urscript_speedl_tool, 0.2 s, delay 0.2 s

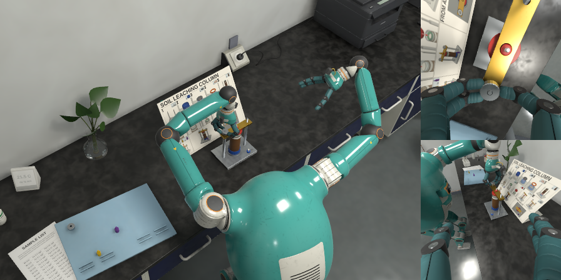R 458 1322 1393, -80 55 -25, -32 -4 95, 126, tips 0 -75 146, 12 74 147, -12 74 147. L 97 1461 1292, 0 100 0, 82 0 -57, 21, tips 0 20 129, 12 -18 130, -12 -18 130. Base. Camera 2467, 2 76 65, 100 -2 0

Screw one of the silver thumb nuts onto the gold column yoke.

speedl(in_tool([0.000, 0.000, 0.000, 0.00, 0.00, 0.00]), a=5) # right
rq_move(0) # right
set_thumb([0.000, 0.000, 0.000]) # right
set_index([0.000, 0.000, 0.000]) # right
set_middle([0.000, 0.000, 0.000]) # right
speedl(in_tool([-0.002, 0.001, 0.000, 0.00, 0.02, 1.95]), a=5) # left
rq_move(242) # left
set_thumb([0.000, 0.000, 0.000]) # left
set_index([0.000, 0.000, 0.000]) # left
set_middle([0.000, 0.000, 0.000]) # left
set_base([0.000, 0.000, 0.00])
